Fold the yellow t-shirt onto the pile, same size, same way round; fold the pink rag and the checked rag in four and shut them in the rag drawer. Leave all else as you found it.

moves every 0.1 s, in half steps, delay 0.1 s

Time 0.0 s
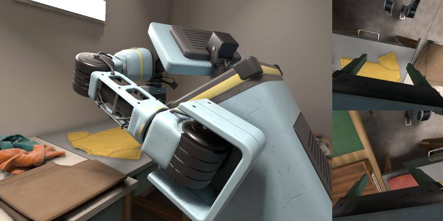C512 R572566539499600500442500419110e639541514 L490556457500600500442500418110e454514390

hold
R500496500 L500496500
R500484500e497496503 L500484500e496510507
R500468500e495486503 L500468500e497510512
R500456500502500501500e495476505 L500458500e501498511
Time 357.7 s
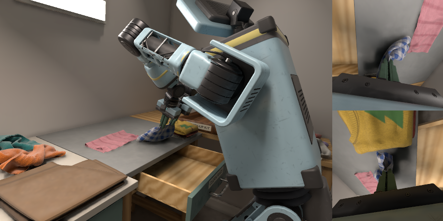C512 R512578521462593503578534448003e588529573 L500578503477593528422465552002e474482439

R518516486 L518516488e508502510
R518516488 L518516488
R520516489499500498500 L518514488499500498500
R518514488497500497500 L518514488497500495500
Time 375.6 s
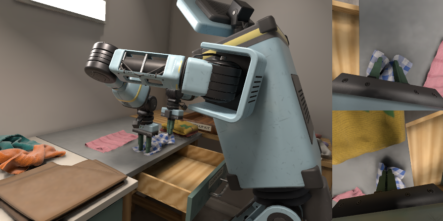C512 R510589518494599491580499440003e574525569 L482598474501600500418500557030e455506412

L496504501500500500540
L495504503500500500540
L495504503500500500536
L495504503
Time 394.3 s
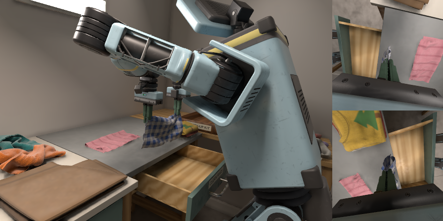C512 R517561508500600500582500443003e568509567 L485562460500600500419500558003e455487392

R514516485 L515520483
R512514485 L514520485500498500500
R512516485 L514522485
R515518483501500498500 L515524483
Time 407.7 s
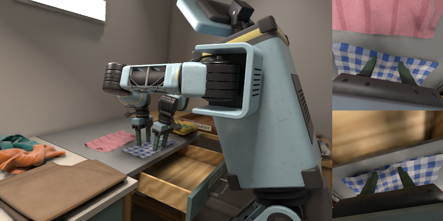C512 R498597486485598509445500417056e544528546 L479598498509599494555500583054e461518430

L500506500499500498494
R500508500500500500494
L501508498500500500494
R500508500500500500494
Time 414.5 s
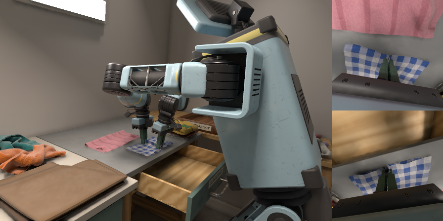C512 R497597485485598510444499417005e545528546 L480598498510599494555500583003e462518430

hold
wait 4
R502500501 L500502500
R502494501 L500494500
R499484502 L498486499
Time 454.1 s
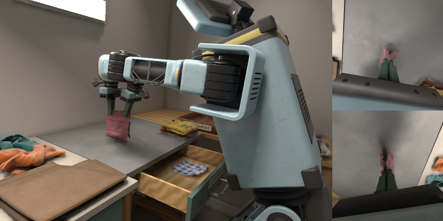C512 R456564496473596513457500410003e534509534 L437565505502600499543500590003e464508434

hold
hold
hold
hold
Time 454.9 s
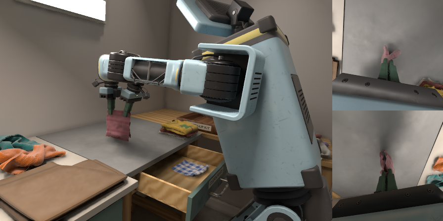C512 R456564496473595513457500410003e534509534 L437565505502600499543500590003e464508434

hold
hold
hold
hold
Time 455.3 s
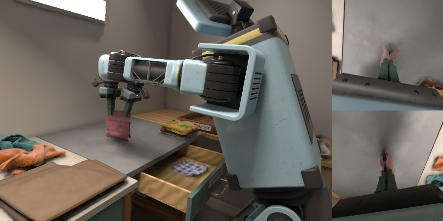C512 R456564496473595513457500410003e534509534 L437565505502600499543500590003e464508434

hold
hold
hold
hold
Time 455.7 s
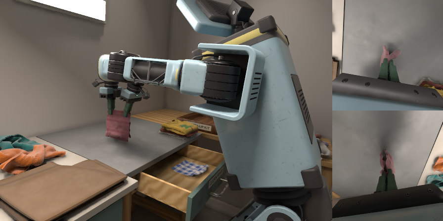C512 R456564496473595513457500410003e534509534 L437565505502600499543500590003e464508434

hold
hold
hold
hold
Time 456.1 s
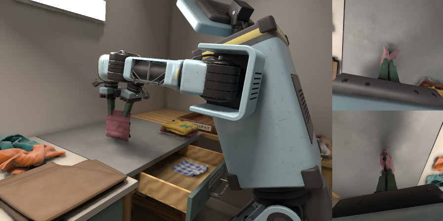C512 R456564496473595513457500410003e534509534 L437565505502600499543500590003e464508434

R507498496499496502500 L505500495500494500500
R516498494499490502500 L511500489500490500500
R520496493499488502500 L516498486500488500500
R523498492500486500500 L519496484500486500500
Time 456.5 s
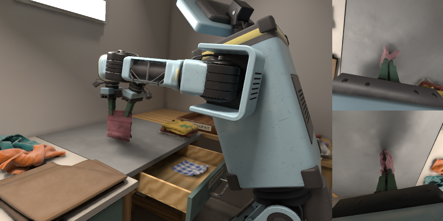C512 R458564496471595511461499408003e535509536 L439565504502600499539500592003e462508432

R525498492501484498500 L520496480500484500500
R527498491499482498500e513492520 L522498479500482500500
R529498491498480499500 L525498478501480498500e485490469
R532498490500478500500 L527498476501480498500
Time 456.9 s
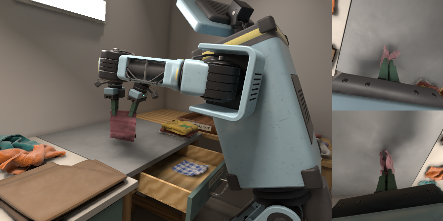C512 R463563494471595508472499404003e538509540 L444564500502600500527500596003e459507425

R532496490500478500500 L528496472500478500500
R535498487500476500500 L531498471498476499500
R537498487500474500500 L531498469498474499500
R537500487500474500500 L533498470500472500500
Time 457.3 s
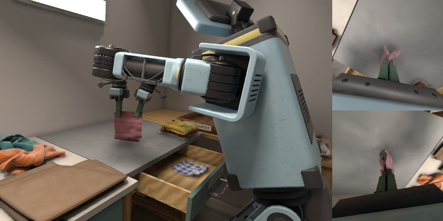C512 R470563491469595503489499401003e542508545 L450564494502600500511500599003e456505418

R537500487501472498500 L535498468500470500500
R537500487501470498500 L536500466500470500500e491492464
R537500487500468500500 L538502465500470500500e492488467
R538502489500468500500 L541502463500468500500
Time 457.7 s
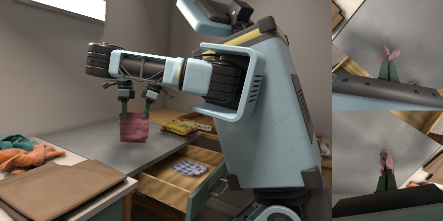C512 R478563489470595497511500401003e545509549 L458564487502600501489500599003e454504411

R539502488500466500500 L541500463501466498500
R537502485500466500500e518496517 L541500463501466498500
R537502485502468499500 L543502464500466500500
R535502487502468501500 L543502464500466500500
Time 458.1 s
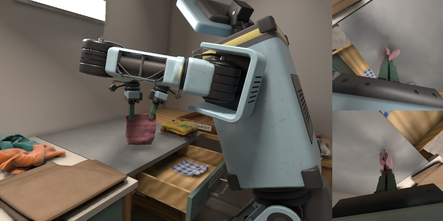C512 R486563486471595490535500406003e549509553 L467564479502600502465499594003e453503403

R535504485502470501500 L545504464500468500500
R535502485500472500500 L544502466500472500500
R533502484500472500500 L544502466502472501500e499490479
R531502484502472501500 L544502466502472501500
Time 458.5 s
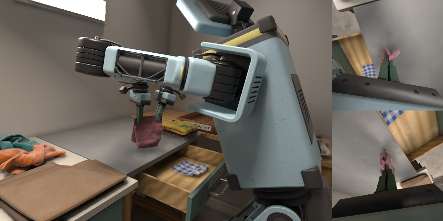C512 R494564483474595484555501416003e552509556 L477565472501600503445498583003e452502398

R532502482502472501500 L544502466500472500500
R532504482502474501500 L543504470500474500500
R529504483500478500500 L541504472500478500500
R529504483500480500500 L538504473500480500500
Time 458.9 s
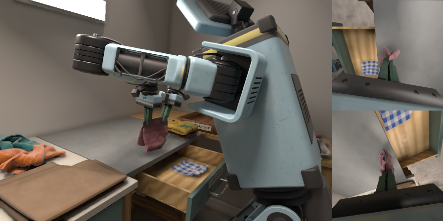C512 R501565479477595481571503429003e553510557 L486565465499600504429497571003e452501394

R528504481500482500500 L536504472500482500500
R528506481500486500500 L536506474500486500500
R526508482500488500500 L533508478500488500500e501496504
R523508483500490500500e498498499 L530508481500490500500
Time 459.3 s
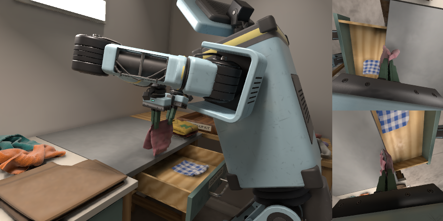C512 R507566475479595478579503438003e553511557 L494566459499600504421497561003e452502393

R521510485500492500500 L526508482498492499500
R521510485500494500500 L524510481498494499500
R520512487500494500500 L523514483500496500500
R518510488 L520510487500496500500
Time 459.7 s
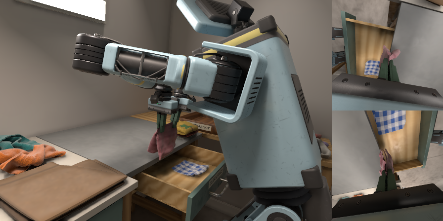C512 R511568472480595477582503443003e552512556 L500569455498600503418497557003e452501395

R515510490500498500500 L518510488
R511508490500498500500 L513508491500498500500
R508504494500498500500 L508504494
hold
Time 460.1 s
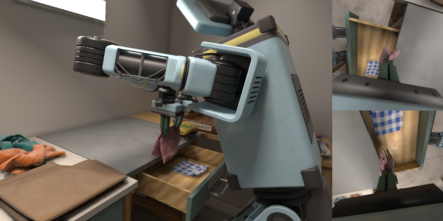C512 R514570470480595477583503444003e552513556 L503571453498600503417497555003e452503396

R500500500
hold
hold
hold
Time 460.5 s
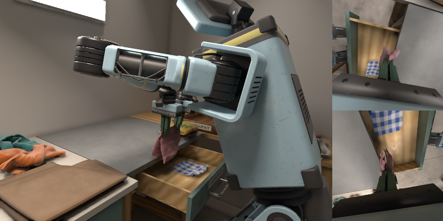C512 R515570470481595477583503445003e552513556 L503571453498600503417497555003e452503396

hold
hold
hold
hold
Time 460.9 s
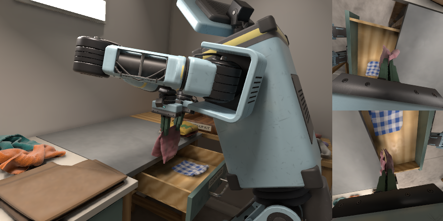C512 R515570470481595477583503445003e552513556 L503571453498600503417497555003e452503396

hold
hold
R502504499497500495500 L502504499497500495500
R503506497494500492500 L505510495496500493500
R505510495494500492500 L506512493496500493500
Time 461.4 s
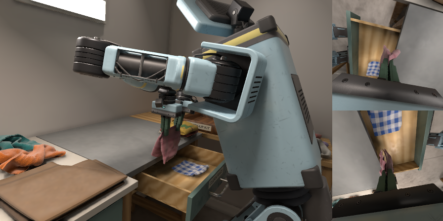C512 R515570469483595475583501444003e552514556 L504571452500600502417499555003e452503396

R508512494496498493500 L506514493496500493500
R506516493 L506516493
R503518495500500500500 L504518493500498500500
R503522495501500502500 L503522495501500502500
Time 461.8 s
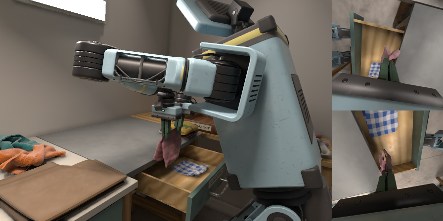C512 R516573468487595473583496445003e552516555 L505574451504600500417504555003e452506395

R503524495503500505500 L503524497503500505500
R503526497503500505500 L501526498503500505500
R501526498503500505500 L501526498503500505500
R498528499505500505500 L498528499505500505500
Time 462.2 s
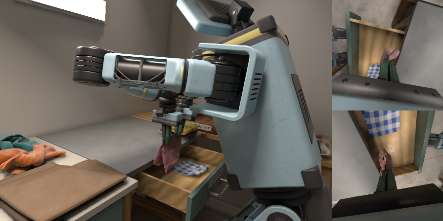C512 R516579467483595475583500445003e551519555 L505580450501600502416500555003e452509396

R496530501504500507500 L496528501506500508500
R493530502506500508500e495508497 L494530500506500508500
R493528502506500508500 L493530504506500510500e499510510
R490526506506500508500 L490528508506500510500e501508513
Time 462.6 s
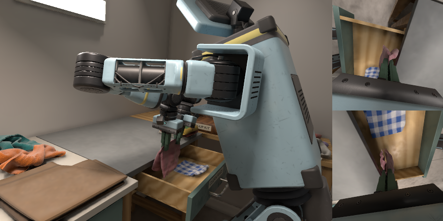C512 R515585468478595478583506445003e550522553 L504586450496600506417493555003e452513396

R487526509506500510500 L487526509506500508500e502512507
R487528511506500510500 L485526510506498508500e501518502
R487526511506500508500 L485524510506500510500
R490526508506500508500 L490526506504500509500
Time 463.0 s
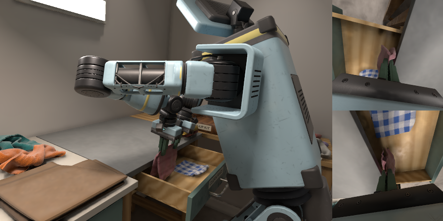C512 R513591469472594482583514445003e550525552 L501592453489599510417486554003e452516398

R497528503504500507500 L498528501504500507500
R505528497503500505500 L502528499505500505500
R508524494503500505500 L508524494
R513520491502500501500 L513520491
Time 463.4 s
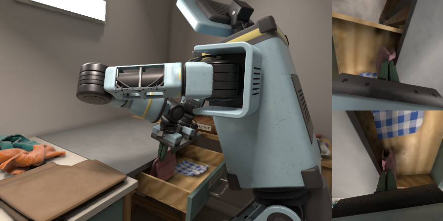C512 R512597470468593485582519446003e550529551 L501598453485598513418480554003e452520400

R518516488499500498500 L518516486499500498500
R518512486497500497500 L518514486
R520512487 L518512486499500498500
R518512488499500498500 L518512488497500497500
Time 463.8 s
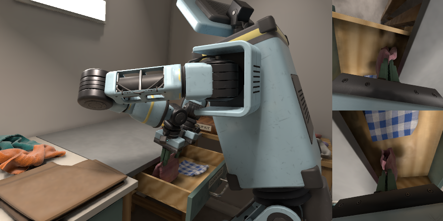C512 R516600467469594484582518445003e550533550 L505601450486598512418481554003e453524400

R515512490499500498500 L515512490
R513512491499500498500 L513512491499500498500
R511512490499500498500 L511512490
R510510492 L510510492499500498500
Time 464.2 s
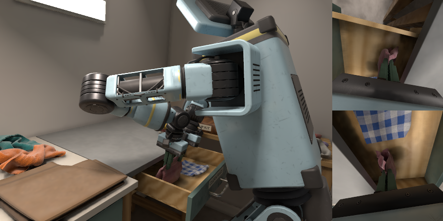C512 R519603465470594483582516445003e550536549 L508604448487599511418484554003e453527401

R507508496 L508508494
R505504497
hold
L500500500
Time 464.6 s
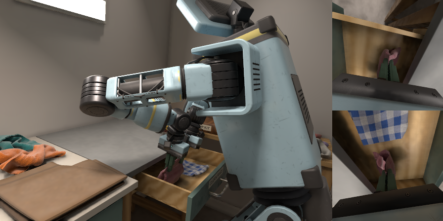C512 R520604464471594483582516445003e550537548 L509605447488599510418485554003e454529401

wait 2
R505502497501498498500e494494498 L505502497
R510506494499498498500 L508506494
R513510491499500498500 L511510490
R513512491 L513514489
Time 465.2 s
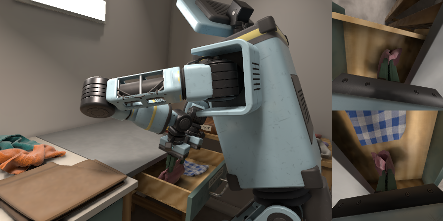C512 R522605463472594482583514446003e549537548 L510606446488599510418485554003e454530401

R515514490501500498500 L515516490499500498500
R515516490 L515518490
R516520488499500498500 L515520490e504514507
R518522488 L518520488499500498500
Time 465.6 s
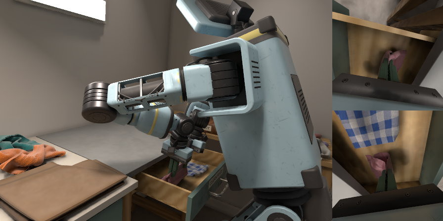C512 R525608461473595482583513445003e549541546 L513610444489599510417486555003e455534401

R518522488 L518522488
R518522488498500499500 L516522488
R516522488499500498500 L516522486498500499500
R515522490 L516522488499500498500
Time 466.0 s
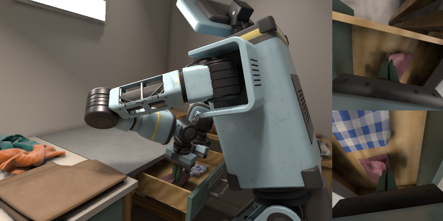C512 R529613458474595481583512445003e550545544 L517614441491599509417487555003e456538402

R515522490499500498500 L515522490499500498500
R515520490 L513520489499500498500
R513518491499500498500 L513520491499500498500
R512516493499498498500 L510518492
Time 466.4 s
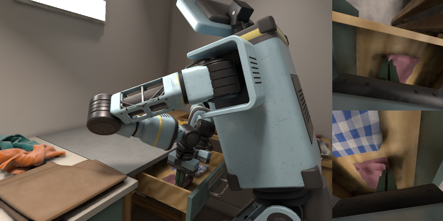C512 R532618456476595480583510445003e551549543 L520619439492599508417489555003e458542402

R510514494499498498500 L510514492499500498500
R507510496499500498500 L508510494
R505506497 L505506497
Re496496499 L502502499498498499500
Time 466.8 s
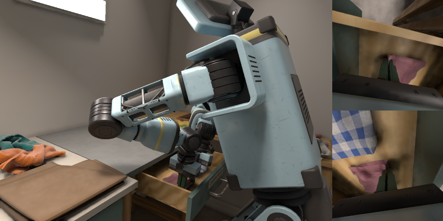C512 R534620455477595479583508445003e552552542 L522621438493600507417491555003e459545402

hold
L498504499
hold
R501500498 L501504496499500498500
R503500497499502498500 L503504495499502496500
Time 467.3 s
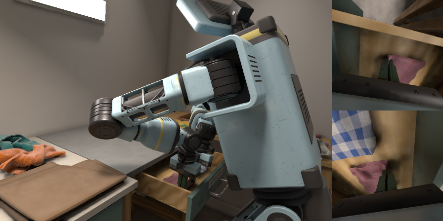C512 R534621455477595479583508445003e552551542 L522621438494600506417491555003e459545402

R508498494497502495500 L506502493497500495500
R510498494497500495500 L510502492497500495500
R510498494497498497500 L510500492497500495500
R508498494497500497500 L508498494497500495500
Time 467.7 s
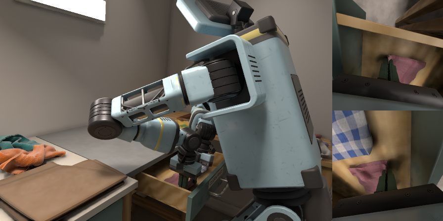C512 R535620454480595478583505444003e552552541 L524622436497600505417494555003e459545401

hold
hold
hold
R502496501500498500516 L502498499498500501517
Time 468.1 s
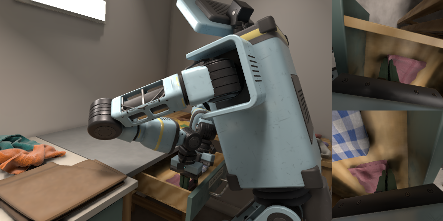C512 R536620453481595477583503444003e552552541 L525621436499600504417497555003e459545401

R502494499 L502496499
R505494497499500498500 L505494497498500499500
R507496496 L506494493499500498497
R511496497497500495500 L509496490497500495500e498494499
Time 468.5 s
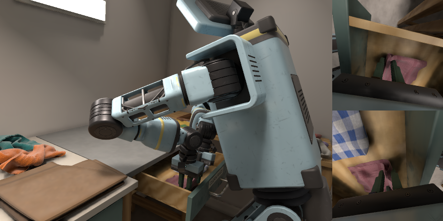C512 R537619453482595476583502445019e552552542 L526620435499600503417498555019e459545402

R516496496497500495500 L510498486497500495500
R518498501495500495500 L507498483495500495500
R521500506496500493500 L502500478496500493500
R522500512496500493500 L497500474496500493500
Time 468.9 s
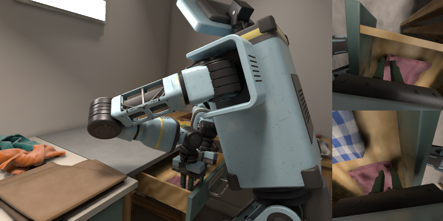C512 R540619453486595474583497445019e553552543 L527620432503600500417502555017e459545401

R521500514495500495500 L493500473495500495503
R518496517496500493500 L490496475496500493500
R513490520494500490500 L487490480494500490497e493484457
R501478519491500487500 L484478491491500487500e491478458
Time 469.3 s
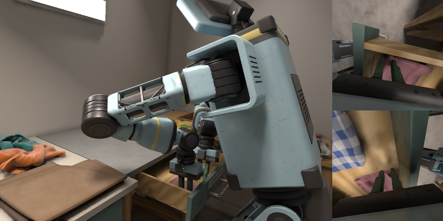C512 R545618456491595471583491445019e557551547 L526619426508600497417509555020e457542394

R491468518488500482500 L481466501488500484503e487464472
R478456521488500482500 L473456516488500482500
R465450522490500485500 L468450527488500482500
R456444525491500487500 L464444534491500487500
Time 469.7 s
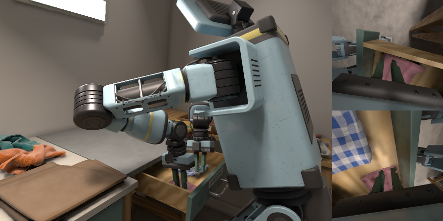C512 R542610460502593463581477446019e558543553 L521611428520597489419523554020e455534387

R452440526494500490500e493440519 L459440537494498492500
R449440530e492442514 L457440538
R446442531501500502500e496448514 L452442539501500502500
R448448534504500507500 L450448538504500507500
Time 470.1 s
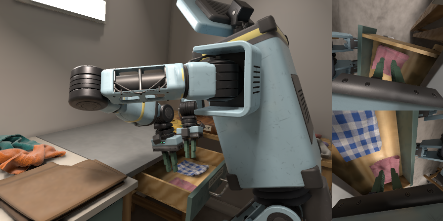C512 R531597466507591460579471447019e557530557 L512598436525596486420529552020e452522387

R451454535506500510500 L453454537506500508500
R471474523 L469472523505500505500
R490492508501500502500 L490492508501500502500
hold
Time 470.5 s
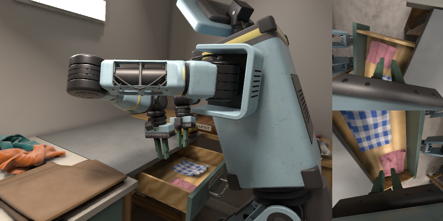C512 R523589472502593463581476446019e557523559 L504590442520597489419523553020e451515386

hold
hold
hold
B495500500
B483500500
